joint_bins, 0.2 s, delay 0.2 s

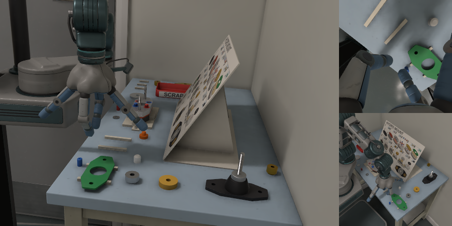R joints -36 118 12 120 0 48 18, 241 -223 80, 0 1 -100, -17 -99 -1, 21, tips 0 -20 158, 124 0 139, 0 20 158, -124 0 139. Torso joints 596. Base. Camera 378 -987 430, 6 93 -37, 100 -3 7

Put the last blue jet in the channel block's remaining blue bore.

136 126 135 120 128 129 120 34 128 128 128 128 128 128 128 128 128 128 128 128 128 128 128 128
